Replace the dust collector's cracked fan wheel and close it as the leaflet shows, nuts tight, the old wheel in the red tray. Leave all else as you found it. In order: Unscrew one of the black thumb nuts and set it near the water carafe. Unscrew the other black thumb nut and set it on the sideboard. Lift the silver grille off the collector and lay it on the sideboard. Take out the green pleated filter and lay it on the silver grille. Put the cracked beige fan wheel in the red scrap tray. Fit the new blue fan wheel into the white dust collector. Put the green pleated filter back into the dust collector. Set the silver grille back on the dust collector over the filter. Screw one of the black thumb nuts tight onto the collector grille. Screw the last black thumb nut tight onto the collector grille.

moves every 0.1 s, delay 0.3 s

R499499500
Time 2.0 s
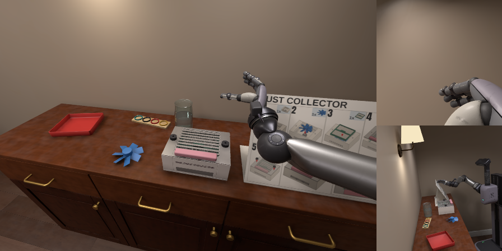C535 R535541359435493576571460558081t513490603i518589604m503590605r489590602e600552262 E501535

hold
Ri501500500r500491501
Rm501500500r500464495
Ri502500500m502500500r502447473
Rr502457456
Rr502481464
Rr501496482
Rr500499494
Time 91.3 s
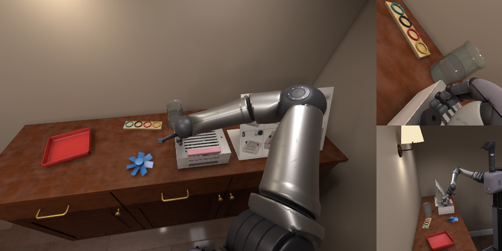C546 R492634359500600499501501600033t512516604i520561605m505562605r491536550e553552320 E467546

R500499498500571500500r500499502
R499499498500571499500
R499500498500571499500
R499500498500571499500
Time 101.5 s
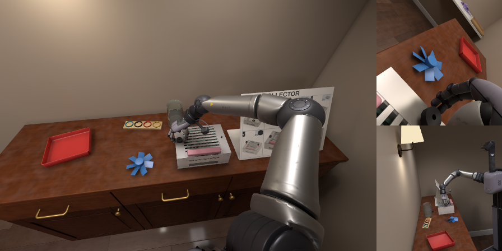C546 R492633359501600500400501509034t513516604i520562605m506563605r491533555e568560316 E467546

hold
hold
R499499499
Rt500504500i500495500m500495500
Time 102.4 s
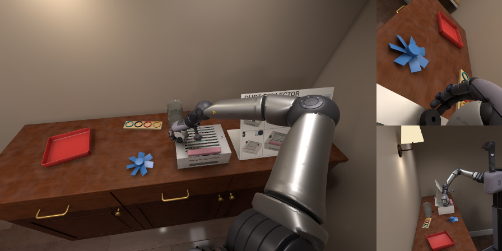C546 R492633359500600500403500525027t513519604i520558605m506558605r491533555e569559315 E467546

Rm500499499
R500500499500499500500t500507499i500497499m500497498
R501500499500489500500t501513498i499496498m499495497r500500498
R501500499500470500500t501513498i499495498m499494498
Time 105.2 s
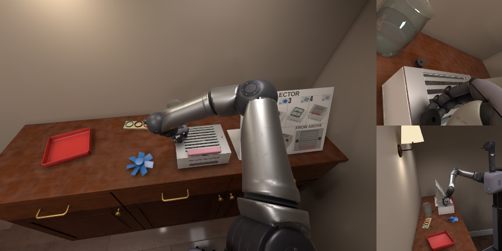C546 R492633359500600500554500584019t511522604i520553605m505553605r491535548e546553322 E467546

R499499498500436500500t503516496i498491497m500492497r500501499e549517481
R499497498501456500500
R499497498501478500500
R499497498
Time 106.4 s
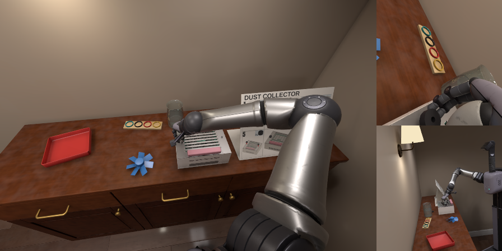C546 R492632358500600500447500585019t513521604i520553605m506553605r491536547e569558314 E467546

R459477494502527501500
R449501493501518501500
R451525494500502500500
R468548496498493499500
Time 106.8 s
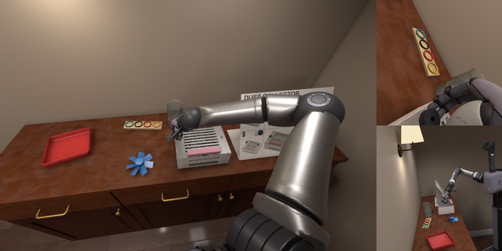C546 R487624358499600501457499590019t514521604i520553605m506552605r491536547e561552316 E467546

R485560498e472528518
R496563498499497500500t500516496
R499558498
R500546499
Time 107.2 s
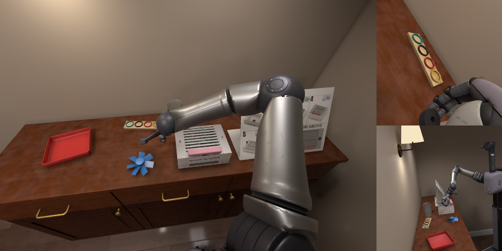C546 R474631357500600501464499593019t514521604i520553605m506552605r491536547e548550321 E467546

R500533499
R500518499
hold
hold
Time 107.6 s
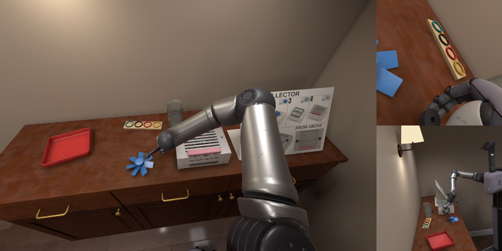C546 R472651356500600499462501593019t513521604i520553605m506552605r491536547e541561325 E467546

Ri499492497m499493497
Rt501508498i499496499m500497499
Rt500499500i500501500m501500500
R500499499t500498500i500502500m500502500
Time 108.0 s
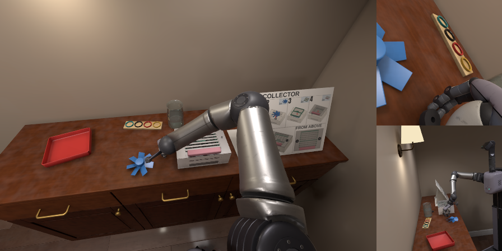C546 R472656356500600500462500592021t513520604i520553605m506553605r491536547e539564326 E467546

R500499499501501500500t500497500i500503500m500503500
R500497499t500497500i500504500m500504500
R500493499t500493500i500509500m500510500r500499502
R500482499500500500500t500495500i500510500m500510500r500499504
R500470499i500507500r500499504
R500453499r500499505e515476491
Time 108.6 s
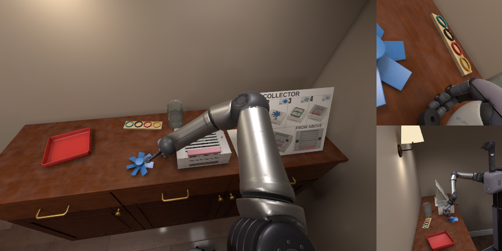C546 R473656356500600500463500593027t513517604i520557605m506556605r491536547e540564326 E467546

R502442498501501500500r500499504e520472488
R511438495504504501500r500499504e531475485
R523442491508508503500e541480482
R541457486513513506500e554496479
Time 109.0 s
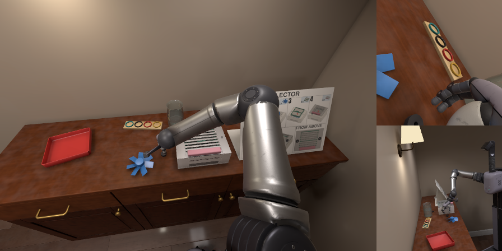C546 R473641356500600501463499593040t513513604i520565605m506565605r491534553e545556323 E467546

R554472483516517508500e564514477
R563486481512516508500
R564494482506514505500
R559501483496508500500
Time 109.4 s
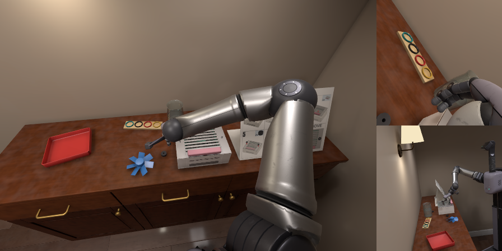C546 R482626354496599511473488595041t513512604i520565605m506565605r491534555e556551319 E467546

R553506484488503495500e553593453
R545508486484499493500e533588456
R541508489485499493500e518566462
R529506493489499495500
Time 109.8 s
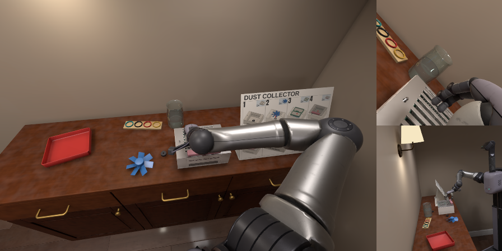C546 R504623349493598517488482598041t513512604i520565605m506565605r491534555e581568307 E467546

R516503496
hold
hold
hold
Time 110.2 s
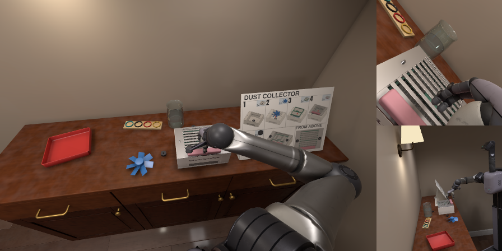C546 R517626345499600500486499599041t513512604i520565605m506565605r491534555e591594293 E467546

hold
hold
R499500500
hold
R499500500
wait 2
R499509500
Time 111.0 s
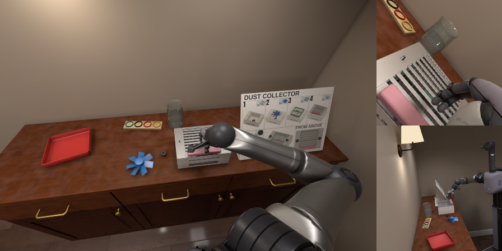C546 R518626345500600500486500599041t513512604i520565605m506565605r491534555e591594293 E467546

R500518500
R500523500
R500521500
R499514500
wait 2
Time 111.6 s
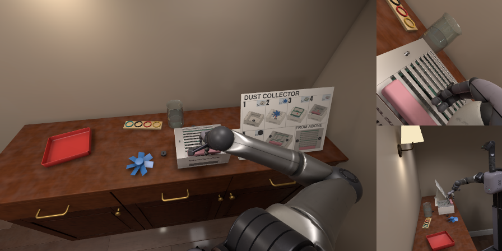C546 R518632345500600500486500599041t513512604i520565605m506565605r491534555e591595291 E467546

hold
Rt500505500i500495500m500496500
Rm500495500
Rt500505500i500495500m500495500
Rt500505500i500494500m500495500
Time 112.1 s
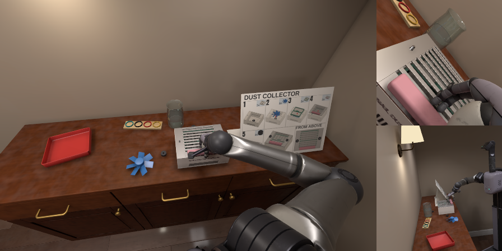C546 R518634345500600500486500599040t513513604i520565605m506565605r491534555e591595291 E467546

Rt500504500i500494500m500495500
Rt500504500i500494500m500495500
Rt500504500i500494500m500495500
Rt499500500i500499500m500495500
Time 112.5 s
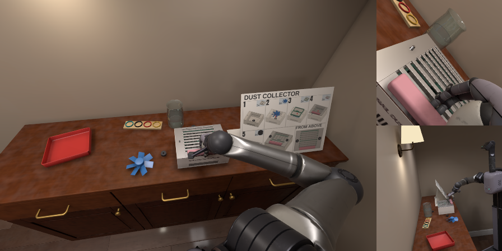C546 R518634345500600500486500599027t513519605i520558606m506559605r491534555e591595291 E467546

Rt500505499i499496499m499498499
Rt501516496i499492497m499494497r500500498
Rt502525491i498488495m499490495
Rt503526490i498487495m500489495r500500497
Rt503526490i498486495m500488495
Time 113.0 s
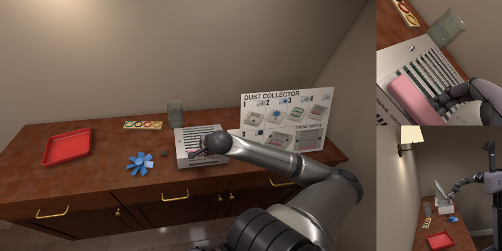C546 R518634345500600500486500599021t513521605i520554606m505554605r491534555e591595291 E467546

R499499499502501500500t503525491i498486496r500500498
R499498499504501500500r500500498
R499497499505500500500r500500498
R499495499504500500500
R499493499503500500500i498486495r500501498
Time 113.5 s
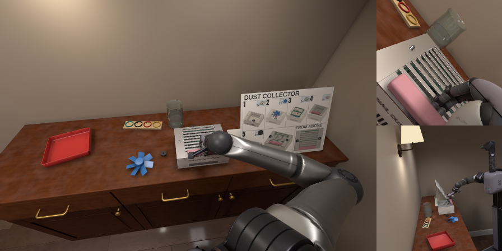C546 R518634345500600501486499599019t513522604i520554605m506554605r492534552e591595291 E467546

R499491499
R499490500
R498486499r500501498
R494480498
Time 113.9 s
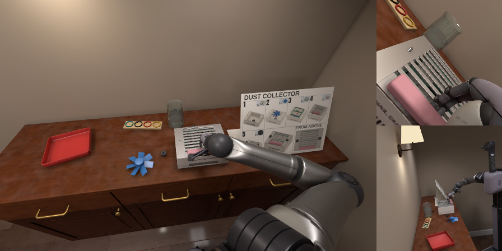C546 R518633345500600506486494599019t513522604i520554606m506554605r491534549e592596290 E467546

R487475496501499500500
R472479493
R460488489
R450495487e461408551
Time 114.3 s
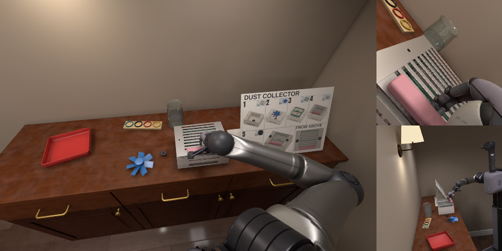C546 R517628344500600506487494599019t513522604i520554606m506554605r491536547e591593292 E467546

R442499484500499500500e440407550
R435500481
R431500479500498501500
R430499479500498501500
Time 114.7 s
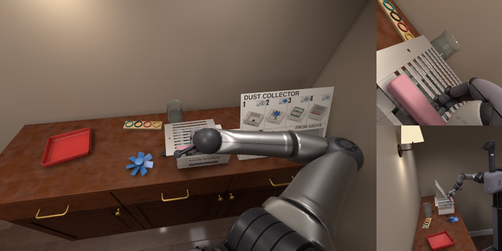C546 R504624341500600507486493599019t513522604i520554606m506554605r491536547e579566309 E467546

R430499479
R431499479500498501500e421486512
R432499479e426494506
R432499479500498500500
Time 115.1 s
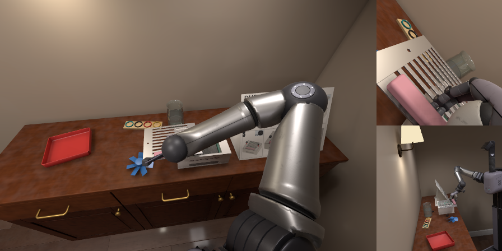C546 R484625335500600506484494599019t513522604i520554606m506554605r491536547e556551318 E467546

R432498479501498500500
R432498479501498501500
R432498479501498501500
R433499479500498501500
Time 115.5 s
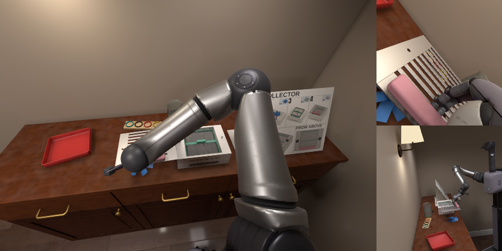C546 R457625327500600506482494598019t513522604i520554606m506554605r491536547e523547320 E467546

R433498480
R433499480500498501500
R433502480501498501500
R439511482e452531474
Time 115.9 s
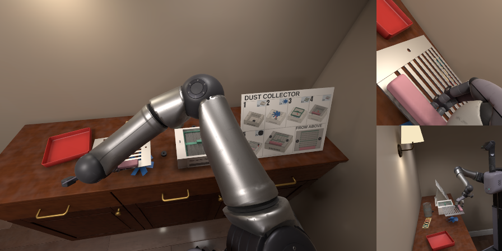C546 R434625320499600506480494598019t513522604i520554606m506554605r491536547e501550314 E467546

R450526485e459540477
R466537490
R483540496501499500500
R495532500
